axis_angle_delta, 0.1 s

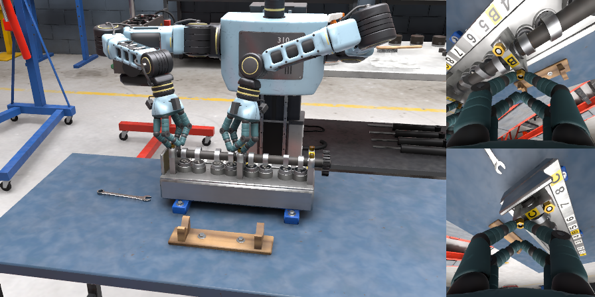R 381 -233 989, 17 23 -96, -82 57 0, 9, tips 18 -13 130, 19 12 130, -19 7 128, -19 -6 128. L 385 -63 989, 25 -17 -95, 56 83 -1, 8, tips 18 12 130, 19 -12 131, -19 -6 128, -19 6 128. Base. Camera 1542 127 1516, -89 -17 -41, -19 98 -1

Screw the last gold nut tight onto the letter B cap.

right position: 0.6 -0.9 0.0; rotation: 0.00 -0.01 -1.00 37.5; gripper: 0.0; thumb: 0.0 0.7 -0.3; index: 0.0 -1.2 -0.5; middle: 0.0 -0.5 -0.2; ring: 0.0 0.6 -0.2
left position: -0.5 -0.4 0.0; rotation: 0.00 0.00 -1.00 23.0; gripper: 0.0; thumb: 0.0 -0.6 -0.2; index: 0.0 1.2 -0.4; middle: 0.0 0.5 -0.2; ring: 0.0 -0.5 -0.2
base: 0.0 0.0 0.0
